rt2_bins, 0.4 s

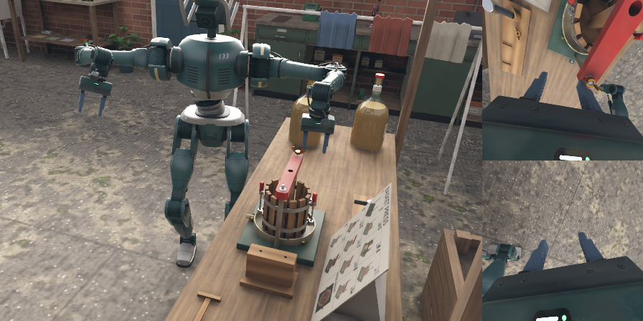R 363 -417 320, 35 -19 -92, 37 -87 32, 60. L 479 418 281, -2 2 -100, -10 -99 -1, 58. Base. Camera 1811 193 913, -89 -2 -46, -5 100 5

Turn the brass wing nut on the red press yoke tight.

0 128 128 128 128 128 128 116 144 106 128 128 127 137 121 128 128 128
